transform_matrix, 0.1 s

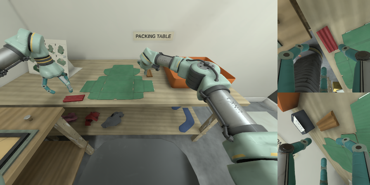R 802 -51 105, 77 0 -64, -33 86 -39, 74, tips 0 -45 147, 39 22 147, -39 23 147. L 521 432 116, 0 0 -100, 99 11 0, 88, tips 0 52 147, 45 -26 147, -45 -26 147. Base. Head 0 42. Camera 110 2 456, 74 0 -67, 0 -100 0
right matrix: -0.551 -0.328 0.767 0.802 -0.506 0.862 0.004 -0.051 -0.663 -0.386 -0.641 0.105; gripper: 0.074; thumb: 0.000 -0.045 0.147; index: 0.039 0.022 0.147; middle: -0.039 0.023 0.147
left matrix: -0.108 0.994 -0.003 0.521 0.994 0.108 0.000 0.432 0.000 -0.002 -1.000 0.116; gripper: 0.088; thumb: 0.000 0.052 0.147; index: 0.045 -0.026 0.147; middle: -0.045 -0.026 0.147
base: 0.000 0.000 0.000
head: -0.001 0.735

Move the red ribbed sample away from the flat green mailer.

right matrix: -0.552 -0.328 0.767 0.802 -0.506 0.862 0.004 -0.051 -0.663 -0.386 -0.642 0.105; gripper: 0.073
left matrix: -0.108 0.994 -0.002 0.523 0.994 0.108 0.000 0.433 0.001 -0.002 -1.000 0.105; gripper: 0.089; index: 0.046 -0.026 0.147; middle: -0.046 -0.026 0.147
head: 0.002 0.735
